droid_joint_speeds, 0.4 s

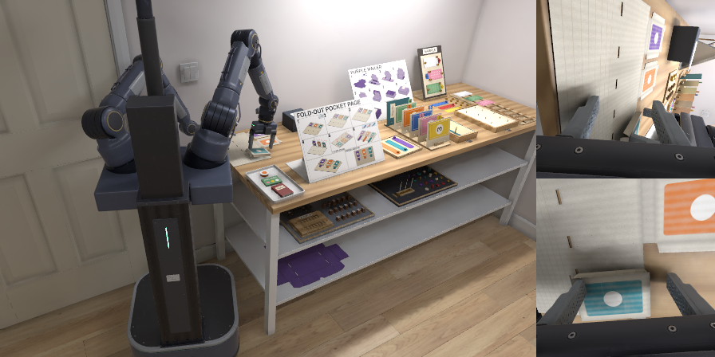R joints 10 46 -37 103 25 37 -75, 374 -397 31, -7 16 -98, 33 -93 -18, 98. L joints -31 80 4 96 -31 -36 78, 423 -255 43, 29 -82 -50, 17 -47 87, 64. Torso joints 573. Base. Camera -1334 -166 945, 83 -13 -53, -14 -99 2

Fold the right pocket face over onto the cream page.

[-0.01, 0.01, 0.03, 0.05, 0.02, -0.06, -0.01, 0.11, 0.00, 0.00, 0.00, 0.00, 0.00, 0.00, 0.00, 0.41, 0.000, 0.000, 0.000, 0.000]
